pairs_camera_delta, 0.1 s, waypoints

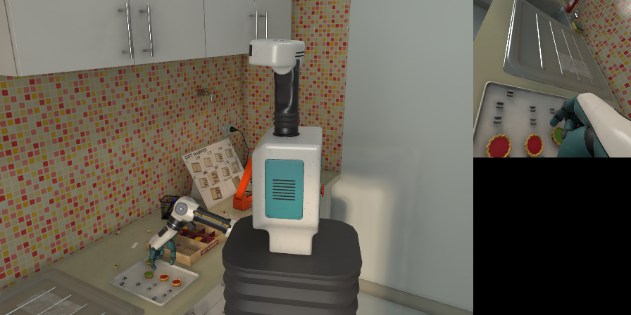R -264 384 1472, 2 96 29, -89 15 -43, 30, tips 15 16 124, 15 78 125, 6 43 74, -10 41 66, -21 39 59. Base. Camera 860, -2 -96 -29

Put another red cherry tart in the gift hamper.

position x=+1 y=+33 z=+10 rotation rx=+0.0 ry=+0.2 rz=+0.0 grip=+1 thumb thumb_x=+0 thumb_y=+0 thumb_z=+0 index index_x=+0 index_y=+0 index_z=+0 middle middle_x=+0 middle_y=+0 middle_z=+0 ring ring_x=+0 ring_y=+0 ring_z=+0 little little_x=+0 little_y=+0 little_z=-1 | base forward=+0 left=+0 turn_left=+0.0
